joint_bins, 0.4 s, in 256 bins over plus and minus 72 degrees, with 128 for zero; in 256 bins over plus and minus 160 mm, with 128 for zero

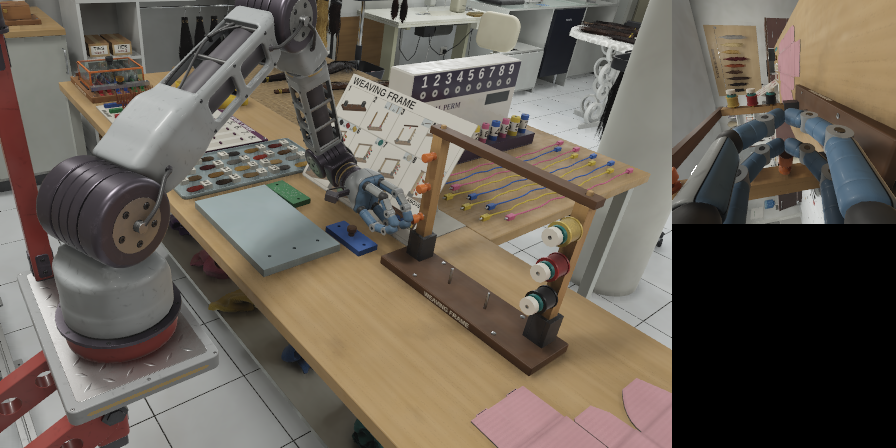R joints -22 55 99 -66 91 -24, 797 -30 120, 1 -99 -16, 0 16 -99, 0, tips 19 -5 147, 18 7 147, -18 7 146, -18 -6 146. Torso joints 440. Base. Camera 119 -678 648, 54 67 -51, 81 -59 8

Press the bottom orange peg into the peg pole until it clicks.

129 129 125 127 129 126 0 128 128 128 128 128 128 128 128 128 128 128 128 128 128 128 128
